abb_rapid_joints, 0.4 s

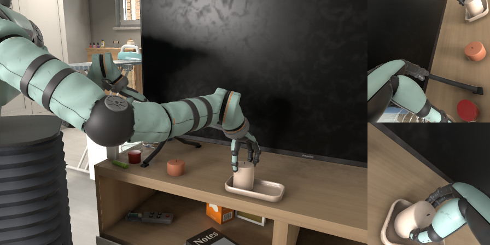R joints 57 41 -34 70 70 -63 21, 669 -216 70, 0 0 -100, 92 39 0, 52, tips 13 7 104, 18 71 105, 3 71 105. L joints 36 10 -34 129 53 -148 101, 431 68 143, 0 0 -100, -100 0 0, 81, tips 13 10 103, 18 -89 104, 3 -89 105. Torso joints 141. Camera 284 -906 390, 29 92 -25, 95 -30 0
T_ROB_R: MoveAbsJ [57.3,41.0,-34.0,70.0,69.7,-63.3,20.8], vmax, fine, tool0;
T_ROB_R: g_MoveTo 51.6;
T_ROB_R: Set_thumb [12.8,7.0,104.4];
T_ROB_R: Set_index [18.1,71.1,105.4];
T_ROB_R: Set_middle [3.0,71.4,105.2];
T_ROB_L: MoveAbsJ [36.0,9.9,-33.7,128.7,53.4,-148.4,101.3], vmax, fine, tool0;
T_ROB_L: g_MoveTo 80.6;
T_ROB_L: Set_thumb [12.8,10.3,103.3];
T_ROB_L: Set_index [17.8,-89.0,104.3];
T_ROB_L: Set_middle [3.5,-89.5,105.3];
Set_torso [141.3];

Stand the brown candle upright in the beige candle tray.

T_ROB_R: MoveAbsJ [55.7,43.8,-34.6,86.3,67.9,-73.2,36.9], vmax, fine, tool0;
T_ROB_R: g_MoveTo 79.9;
T_ROB_R: Set_thumb [12.8,-7.4,104.5];
T_ROB_R: Set_index [18.1,86.5,105.5];
T_ROB_R: Set_middle [3.0,86.4,105.3];
T_ROB_L: MoveAbsJ [36.0,10.0,-33.8,128.7,53.3,-148.3,101.3], vmax, fine, tool0;
